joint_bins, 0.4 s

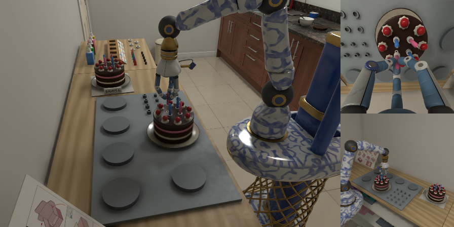R joints 25 11 11 104 1 66 -76, 455 -99 179, 1 5 -100, 49 87 5, 6, tips 0 -10 146, 10 5 146, -10 5 146. Torso joints 494. Base. Camera 631 716 645, -19 -82 -55, -98 21 2

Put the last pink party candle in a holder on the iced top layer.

127 131 128 135 126 118 130 0 128 128 128 128 128 128 128 128 128 128 128 128 128
